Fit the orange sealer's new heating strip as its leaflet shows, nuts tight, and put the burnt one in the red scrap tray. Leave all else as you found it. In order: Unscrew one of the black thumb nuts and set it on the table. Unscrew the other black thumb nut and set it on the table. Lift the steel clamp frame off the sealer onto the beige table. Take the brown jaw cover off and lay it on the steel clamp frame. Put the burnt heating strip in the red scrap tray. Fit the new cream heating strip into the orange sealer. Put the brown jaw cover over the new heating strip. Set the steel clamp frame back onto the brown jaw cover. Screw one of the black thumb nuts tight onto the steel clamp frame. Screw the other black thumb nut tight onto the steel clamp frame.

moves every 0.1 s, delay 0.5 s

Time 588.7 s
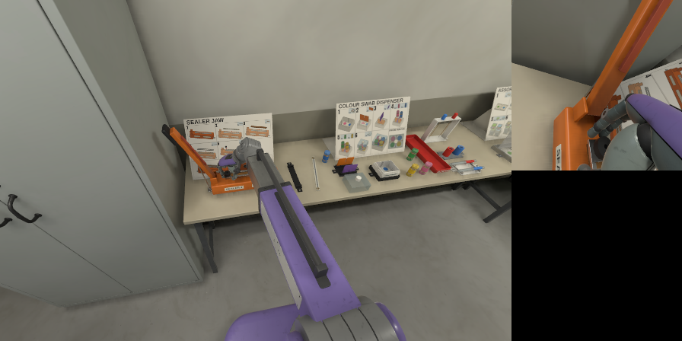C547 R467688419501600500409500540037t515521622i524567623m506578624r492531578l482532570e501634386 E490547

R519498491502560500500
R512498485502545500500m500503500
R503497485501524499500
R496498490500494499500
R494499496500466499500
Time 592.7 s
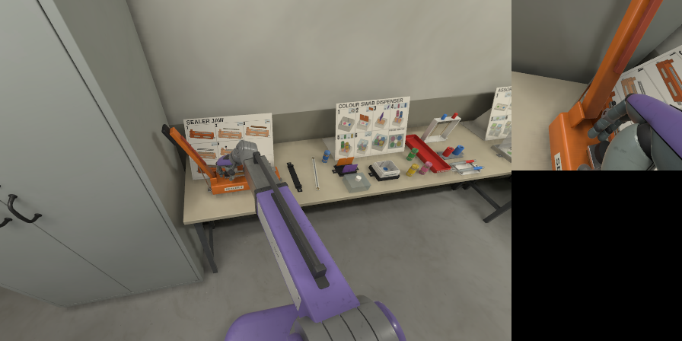C547 R465688419500600500418500557035t515521622i524568622m506573623r492531578l482532570e498634382 E490547

R511498485501530500500
R502498485501511500500m500501500
R496499490500486499500
R493500496500466499500
R491499498500455500500
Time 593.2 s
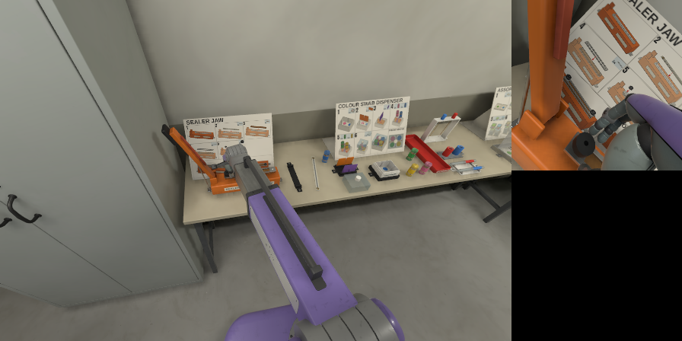C547 R470688425500600499476501597037t515521622i524574623m506572623r492531578l482532570e491634377 E490547

R492499495500452501500i501489499
R495499492500452501500i501486499
R496499489500454501500i500485498
R493498492500468501500i500488498m501489498
R489499498499488501500i500497500m501487498
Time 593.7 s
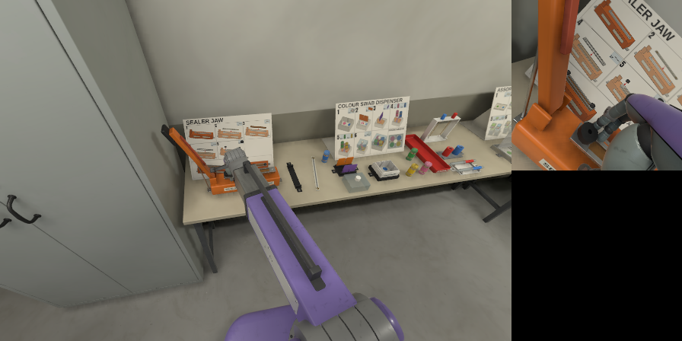C547 R470688421500600500467500595043t515521622i522584623m506574623r492531578l482532570e491634372 E490547

R490499509499514500500i500504501m500489498
R496499518500533500500i500506501m500495499
R507498520500544500500m500502500
R517498514501547500500m500504501
R522498503501548500500
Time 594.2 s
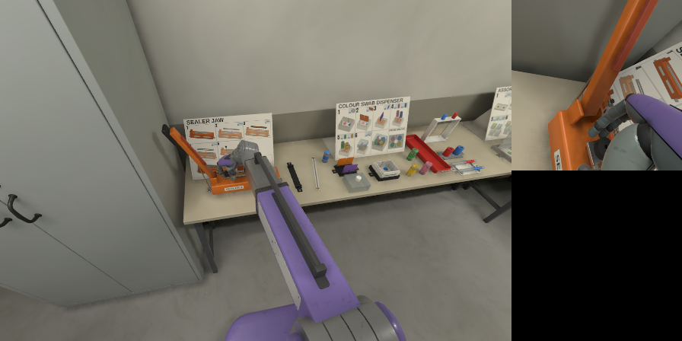C547 R466688418500600500417500555037t515521622i524568621m506577623r492531578l482532570e499634382 E490547

R521498492501544500500
R512498485501530500500
R502498485501511499500
R496499490501486499500
R493500496500466500500
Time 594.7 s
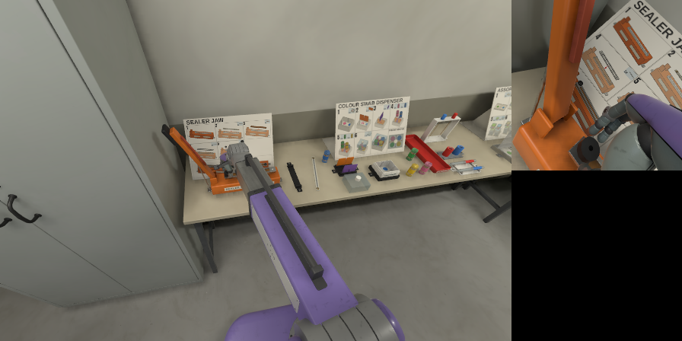C547 R468688425500600499461501592038t515521622i524574622m507573623r492531578l482532570e492634379 E490547

R492499497500455500500i500493500
R492499496500452500500i501489501
R494499492500452500500i500486500
R495499489500454501500i500485500m501494499
R493499492500469501500i499489499m501490498
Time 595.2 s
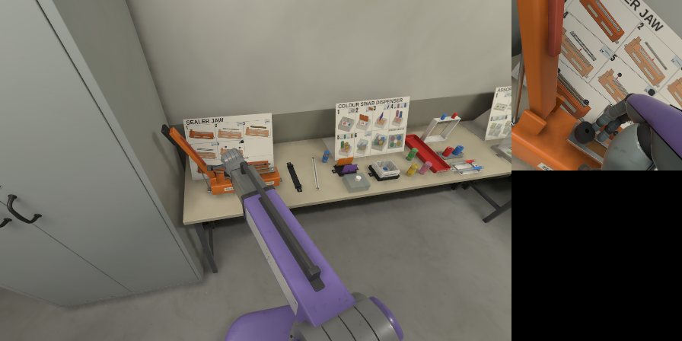C547 R471688421500600500482500598042t515521622i523581623m507574623r492531578l482532570e488634371 E490547

R490499498499489501500i500498500m501488498
R491499510499518500500i500504500m500490498
R496499518499541500500i500506500m500496499
R503499516500554500500m500501500
R508498508501557500500m500503501
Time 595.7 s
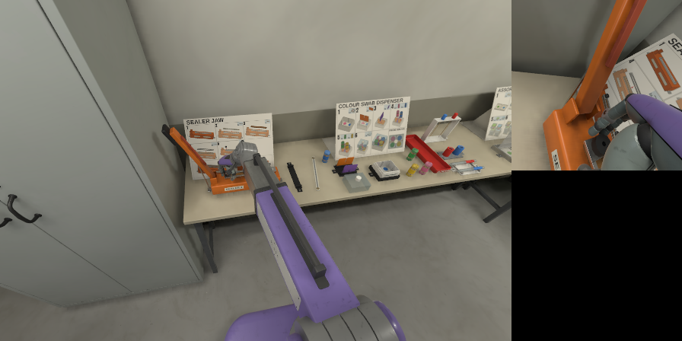C547 R467687419501600501420500560040t515521622i524570623m506581624r492531578l482532570e499634380 E490547

R508498502502558500500
R504497501502555500500
R502498501502537500500
R501498500502517499500
hold
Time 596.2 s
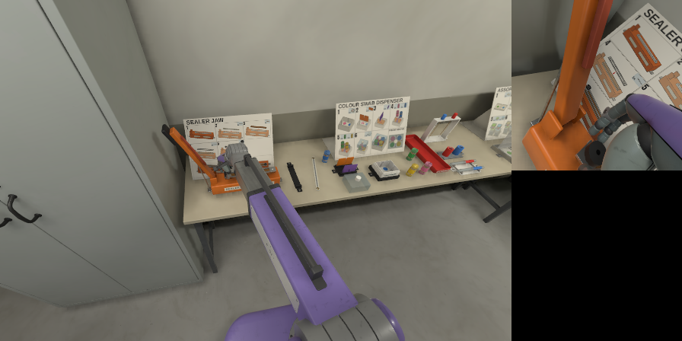C547 R465688424500600498457502590037t515521622i524574623m507572622r492531578l482532570e491634379 E490547

hold
hold
R501499500500499500500t500503500i500498500m500496500
R501499500499498500500t500505500i500496500m500495500
Rm500495500
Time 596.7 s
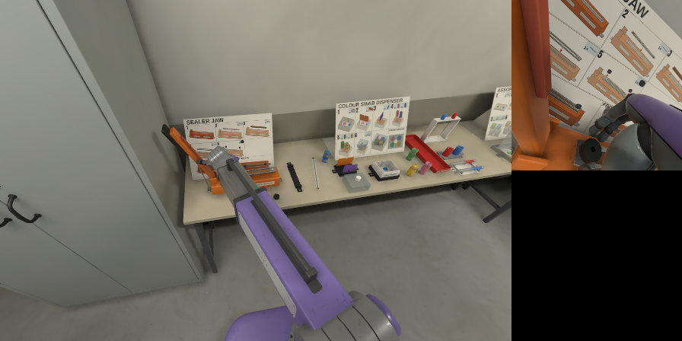C547 R466687424500600500517500599038t515521622i524574623m507574623r492531578l482532570e478634374 E490547

R501499499500497500500t499504500i500496500m500495500
Rt499503500i500496500m500495500
R501499499500497500500t500503500i500496500m500495500
R501499500500496500500t500501500i500496500m500499499
R501499499500494501500t500499500i500496500m500500499
R501499499500490501500i500496500
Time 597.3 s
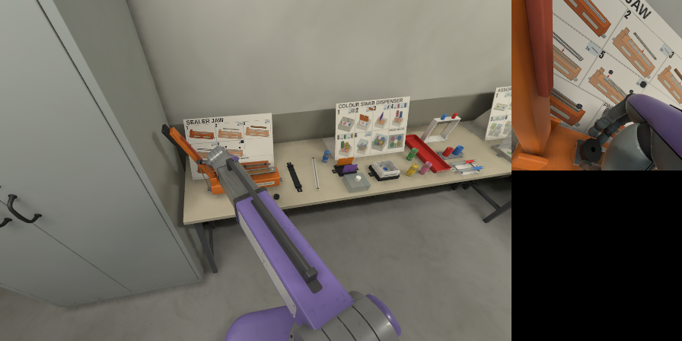C547 R466688424500600500515500599029t516525622i524570623m507569623r492531578l482532570e478634374 E490547

R501499499500483500500t500503500i500499500m500497500
R501499499500468500500t501512497i499495499m499493498r500499497l501500498
R501499499500453500500t502519495i499491498m499490497r500499496l502499496
R502499499500444501500t502520493i498489497m499489496r500499496
R502499500500441501500t501519493m500489496r500499496l502499496
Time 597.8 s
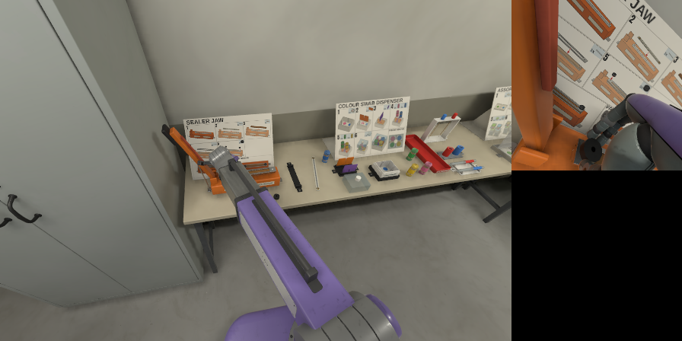C547 R466688424500600500507500600025t515526622i524566623m507567623r492531578l482532570e479634374 E490547

R501499500500438501500t500519493i498487497m500488496r500499496l502500496
R501498500500435501500r500499496l501499496
R501498500499433501500t499519493r500499496l501499496
R501499500499433501500t499520493i499488497r500499496l500499496
R501499500499433501500
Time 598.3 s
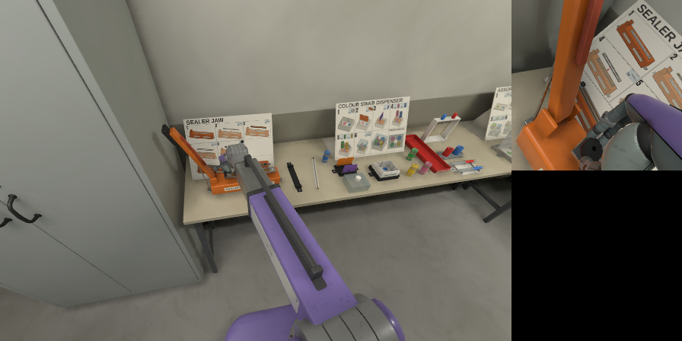C547 R466688424501600499444501583021t517529622i524565623m506565623r492530575l483531566e491634378 E490547

R501499500499433501500r500499496
R501499500499432500500i498489497r500499496l500501498
R501499500499432499500
R501498499498446499500
R501498500498470499500r500501497
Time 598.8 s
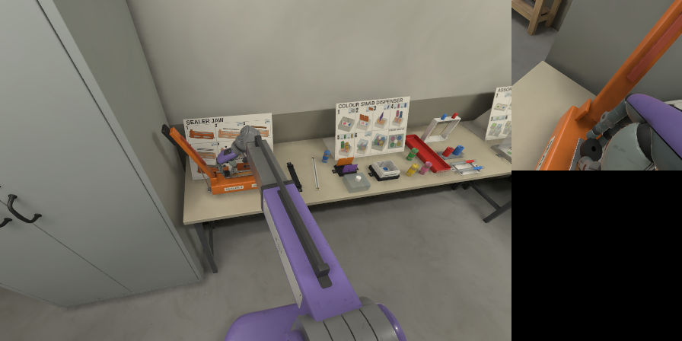C547 R466688424501600501401501490020t517529622i524564623m506564623r492529569l484530560e500634403 E490547

hold
hold
R501499499
Rt500515495i498492498m500491496
R501499499500502500500t500505499i499497500m500497499r500500499
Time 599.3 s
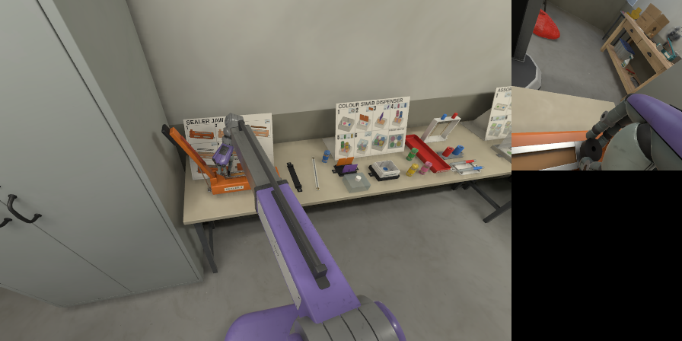C547 R466687424499600500456500410020t516529622i524564623m506564623r492528566l483531557e485634426 E490547

R501499499500505500500t500499500i500501500m500501500r500500501
R501499499500513500500r500500501
R501499499500523500500i500501500m500501500r499500500
R502499499501540500500t500499500m500501500r500500499
R502499499501555500500t500497500i500504500m500503500
R501499499500565500500t500494500i500509500m500508500r500500503l500500503
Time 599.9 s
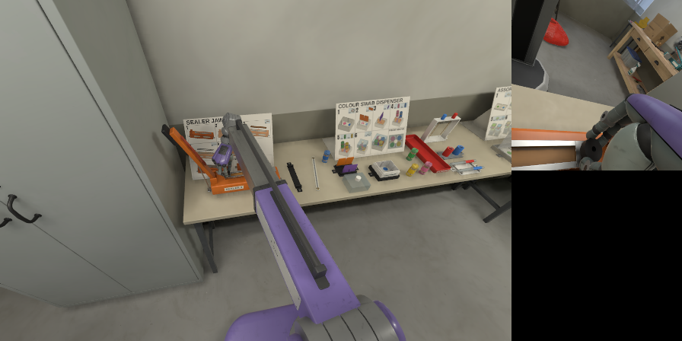C547 R466687424500600500459500409021t515528622i524565623m506565623r492529564l483531557e482635427 E490547

R501498499500566501500i500507499m500507499r499501505l500500505
R501498499501567501500t500498500i499503499m500504499r499501505l499501510
R502498499501567500500l499501506
R501498498501567500500m500499500r500501503
R501498498502566500500r500501503l500501502
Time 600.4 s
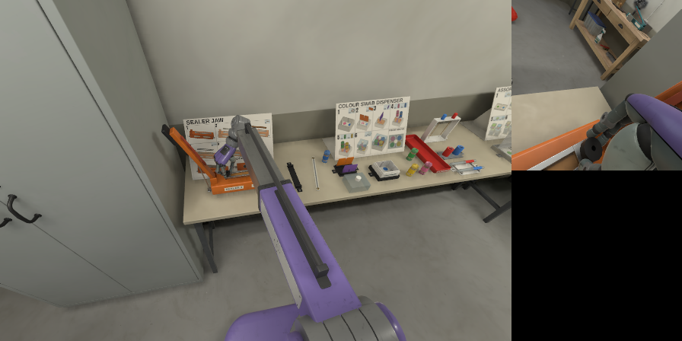C547 R466688424501600500420501440026t515526622i524567624m506568624r492529565l483531557e493635419 E490547

R501498499502563500500l501501503
R500498499502560500500r500501503
R499498499502558499500r500501503l500501502
R499498499502558499500l500501502
R500498500502548499500r499500502
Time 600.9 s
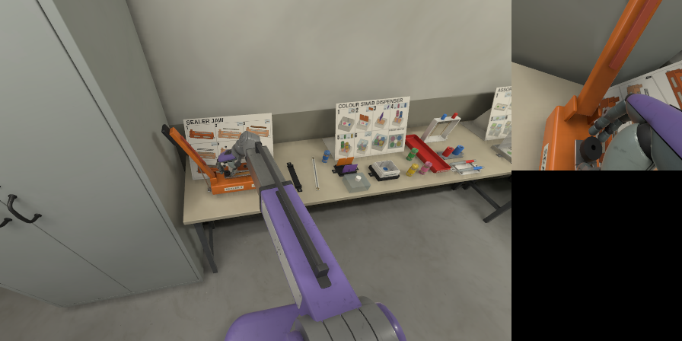C547 R466688424501600498411502546036t515522622i524573623m506573623r492530571l481531565e499634392 E490547

R501498501502529499500l500500503
Rr500500501
hold
R501499499l501500501
hold
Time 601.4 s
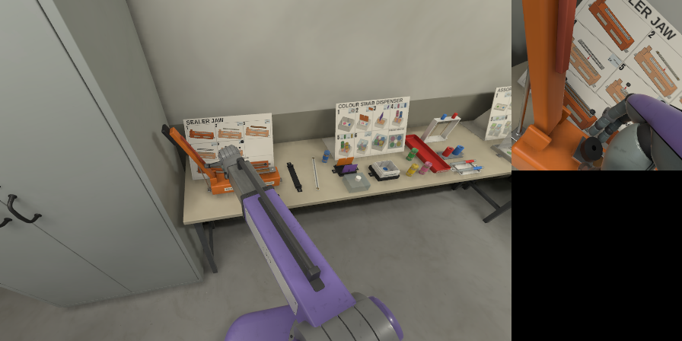C547 R466688424499600498492502600036t515522622i523573623m506573623r492531576l482533568e484634375 E490547

hold
R501499499500499500500t500503500i500498500m500497500
R501499499500498500500t500505500i500497500m500495500
R501499499500497500500i500497500
R501499499500497500500t499505500i500497500m500495500
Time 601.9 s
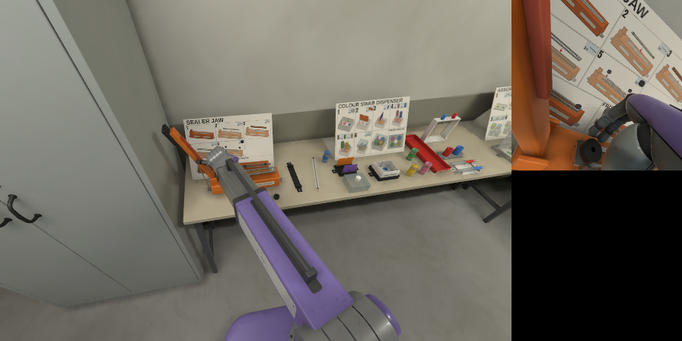C547 R466687424500600500517500599036t515522622i523573623m506573623r492531578l482532570e477634374 E490547

Rt499504500i500497500m500495500
R502499500500497500500t499504500i500496500m500495500
R502499500500496500500t500499500m501500500
R501499500500495500500i500496500
R501499499500491500500
R501499499500485501500t500510497m499494498r500500499l500500499
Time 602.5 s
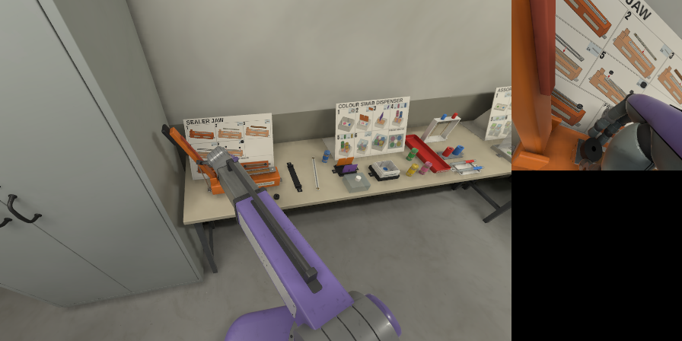C547 R466688424500600500514500599027t516527622i523570623m506568623r492531578l482532570e478634374 E490547

R501499499500470501500t501517495i499495498m499491497r500499496l501499496
R501499499500455500500i499494498l502499496
R502499500500446500500t500516495i499492498m500491497r500499496l502499496
R501499500500442501500t497517494i499490498m500490497r500499496l502500496
R501498500500441501500t495519493i499489498m500489496r500499496l501499496
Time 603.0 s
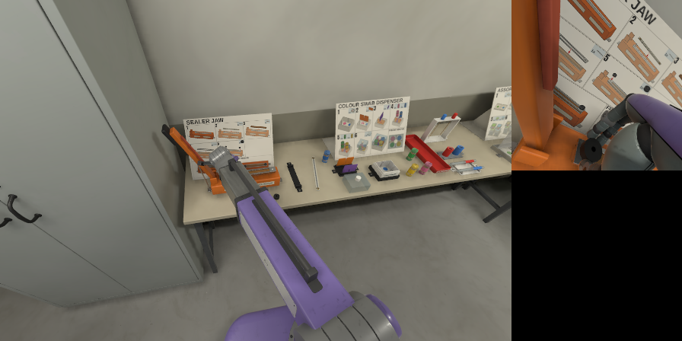C547 R466688424500600500506500600025t515526622i524566623m507567623r492531578l482532570e480634374 E490547

R500498499500440501500i499488497r500499496l501499496
R499497498500438501500t491519493m501492497r500499496l501499496
R499497498500438501500t487518493i498487497r500499496
R501497500499439501500t486518493i498490498m501491496r500499496l500500497
R502497501499438500500t485518492i499494498m501490495r500499496
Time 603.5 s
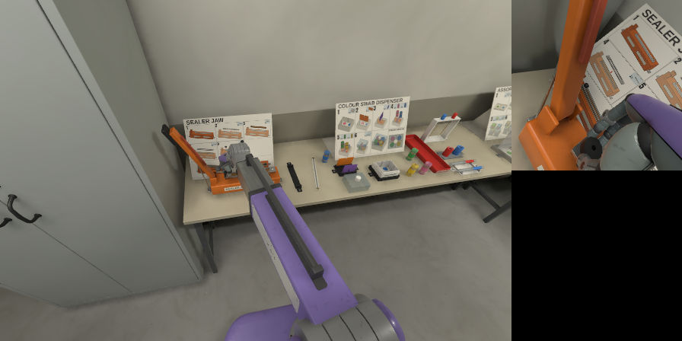C547 R466688424501600499439501579020t521530622i524566623m505564622r492530574l483531565e494634381 E490547

R502497501499439500500
R501496503500441500500t493517493m500490496r500500496l500501499
R500496504500458500500
R499496505500478499500
R499499503i499495500m500488496r500501498
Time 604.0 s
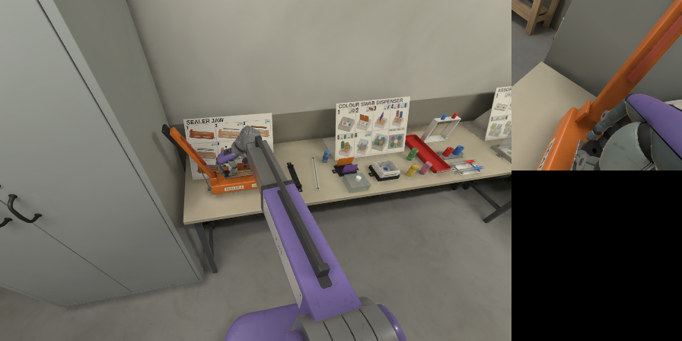C547 R466687424500600500400500491017t525532621i523563622m505564623r492529569l484530559e500634406 E490547

Ri499495499
Rl501500500
R500500500500500500500
hold
hold
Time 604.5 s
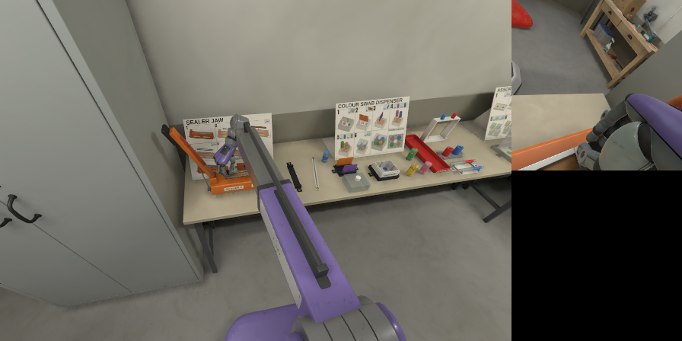C547 R466687424499600500436500424008t527540619i523561621m506565623r492528565l483531557e489634423 E490547

R500499501
R501499500500500500500
hold
R500499500t492513495i499495499m500486495
hold
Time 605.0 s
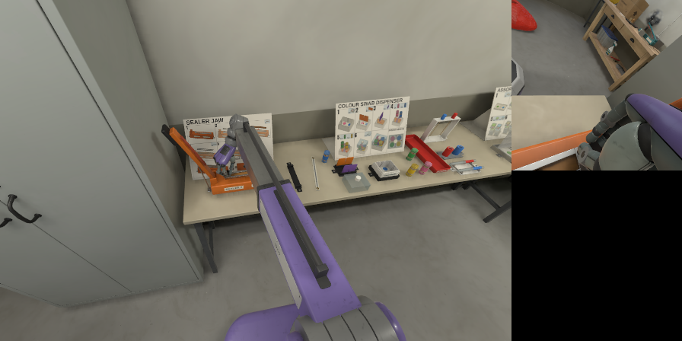C547 R467687423499600499437499422007t527540619i523560621m506565623r493529564l483531556e489634423 E490547

Rt493513495
Rt494507498i500499500m499491496r499500502l500500502
Rt492494501i500508501m499501498r499499506l500500508
Rt490484502i501514501m500508499r499501510l499501509
R500500500t489483502i501514501m500509499r499501507l499501511
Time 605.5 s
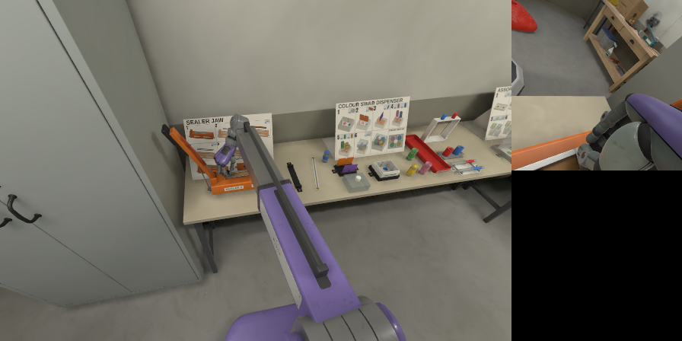C547 R467687423498600499437498422008t526539619i523559621m506565624r493529564l483531556e489634423 E490547

Rt489485501m500509500r500501504
Ri500503500m500504500r500501503l500501505
Rt499498500m500501500r500501503
Rt501502500m500499500
Rt502503500l500501502
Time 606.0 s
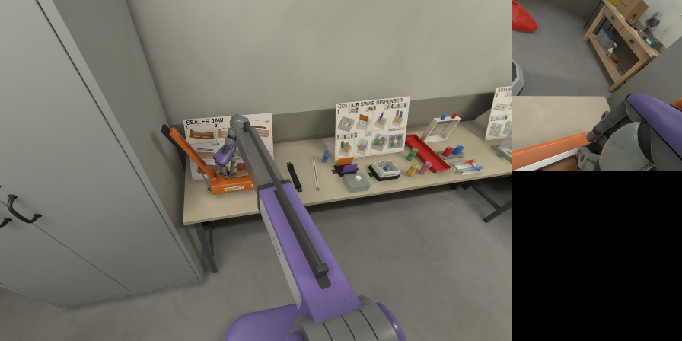C547 R467687423498600499437498422019t523533621i523565622m506567623r492529570l483531562e489634423 E490547

hold
hold
R499498503500503499500i500501500
R497498507501507499500t501506499i500498500m500497499r500500499l501500500
R498499506501515499500t500501500i500500501m500499500r500501500
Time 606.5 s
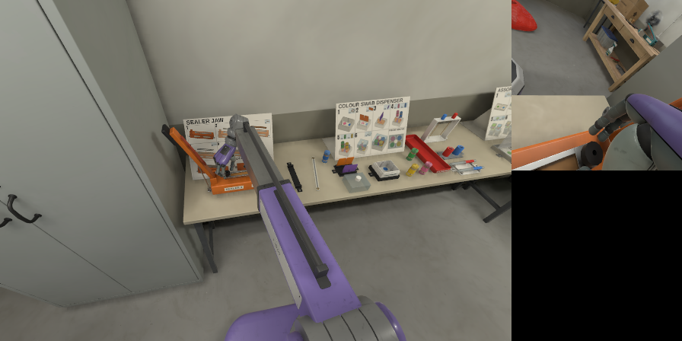C547 R467687423499600499437499422039t514520622i524573623m506574623r492531577l482532569e489634423 E490547

R500499502501525500500t501504500i500499500m500498500r500500499
R501499499500542500500t500498501m500500501r500500501
R501499499500556500500
R501500499500565500500
R501500498501566501500t500499500r500500499
R502500498501567501500r500500499
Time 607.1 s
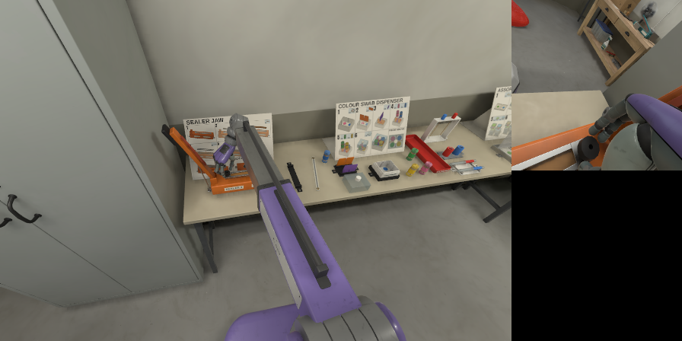C547 R466687425500600500430500429033t515524621i524573623m506572622r492531578l482532570e490634424 E490547

R501499499502566500500
R501498499502563500500
R500498499502560500500
R500498499502543500500
R500498500502521500500
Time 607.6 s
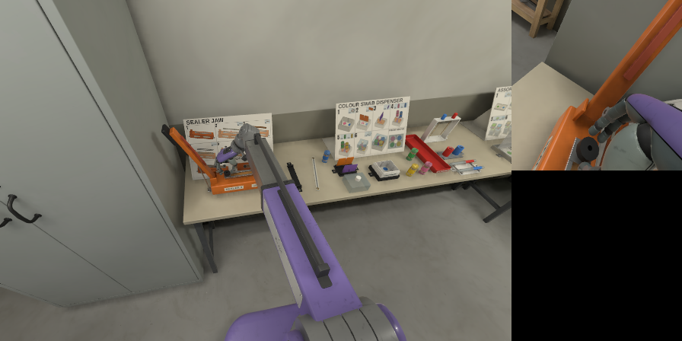C547 R466688425501600498401501511035t515523622i524573623m506572623r492531579l482532570e500634403 E490547

hold
hold
hold
R502500497i500499500m500497500
R502500495500498500500i500496500m500494500
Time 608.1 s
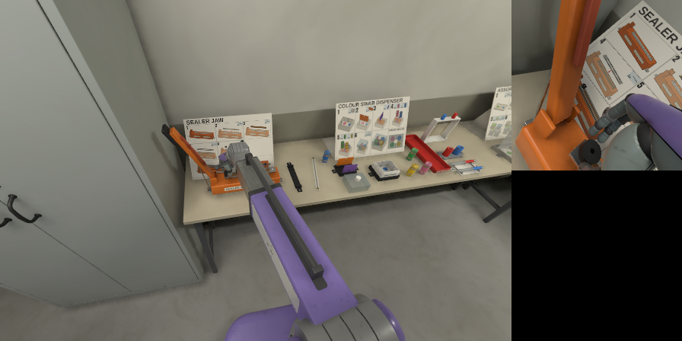C547 R466688425500600499454501589035t515523622i524573623m506572623r492531578l482532570e491634380 E490547

hold
R502499498500497500500i500496500m500494500
R502499499500497500500i500496500m500494500
R501499499500497500500i500496500m500494500
R501499499500497500500i500496500m500499499
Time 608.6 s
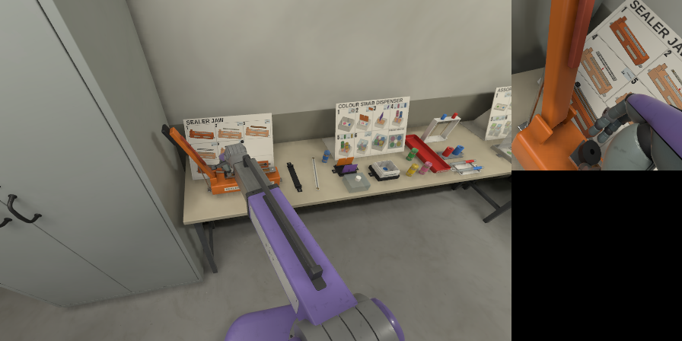C547 R466688425500600500458500591035t515522622i524573623m506572623r492531578l482532570e490634378 E490547

R501499499500495500500i500496500m500500499
R501499499500491500500t500502500i500499500m500496499
R501499499500486500500t500507498i499498499m500493498r500500499
R501499499500476500500t501515496i499494498m500489496r500499496l501499497
R502499499500466501500t502520494i499490498m499487495l501499496
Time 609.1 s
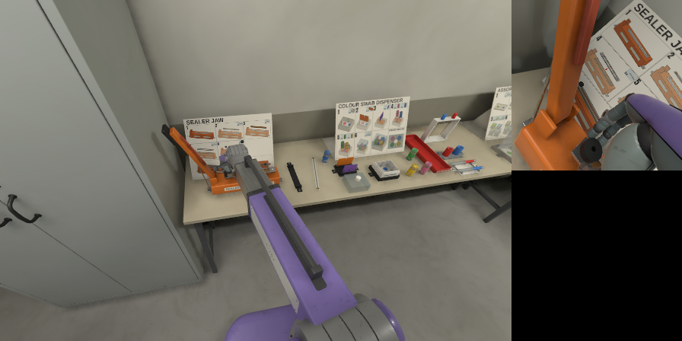C547 R466688424500600500454500589028t515523622i524566623m506565624r492531578l482532570e492634378 E490547

R502499499500460501500t502519494i499490498m499486495r500499496l502499496
R501499499500458501500r500499496l502500496
R501499499500458500500i498490497r500499496l502500496
R501499499499459500500r500499496l501499496
R502498499499459500500r500499496l500499496
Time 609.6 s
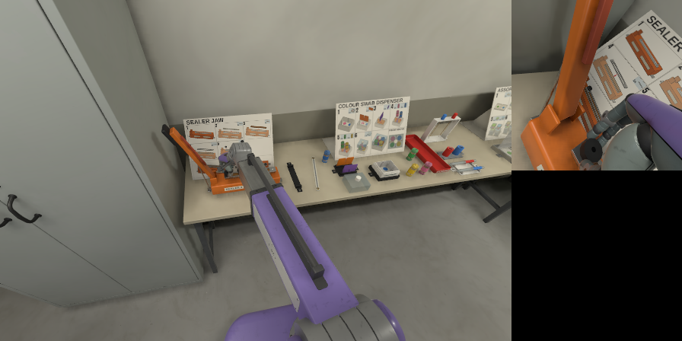C547 R466688424501600500437500578023t515527621i523565623m506564623r492531578l482532570e495634381 E490547

R502498499499459500500r500499496l500499496
R502497499499458500500
R502497500499459500500t501518494m500487494r500499496l500500498
R502497500499459500500
R502498499500459500500r500500496l500501498
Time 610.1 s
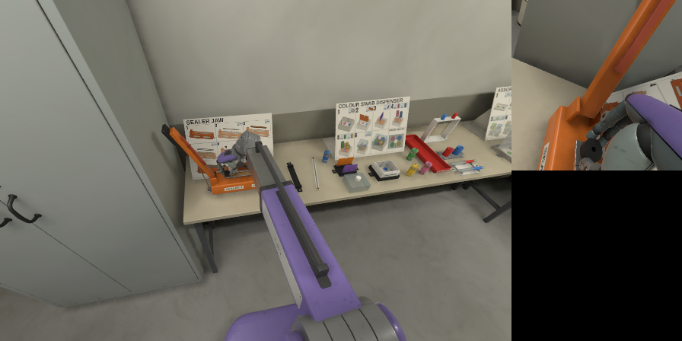C547 R466688424500600500402500521021t516528621i524564623m506563624r492530572l484531563e501634397 E490547

R501498499500459500500
R501498499500461499500
R501498500499474499500i499491498r500500497
hold
hold
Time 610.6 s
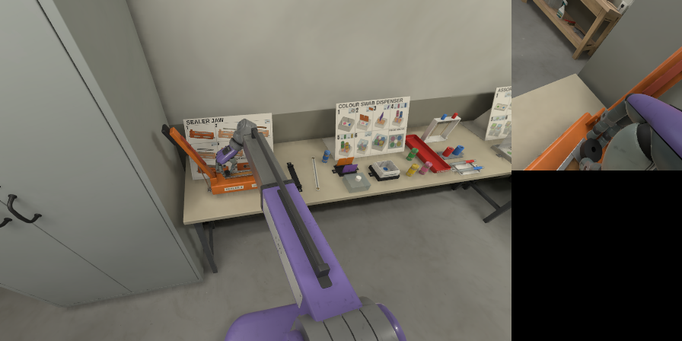C547 R466687424500600500411500454021t515528621i523564622m506563624r492528567l483530558e496634416 E490547

Rt500512496i499495498m500491496
hold
R500496499500509500500i499495499
R501491499501525500500
R502486497501541500500
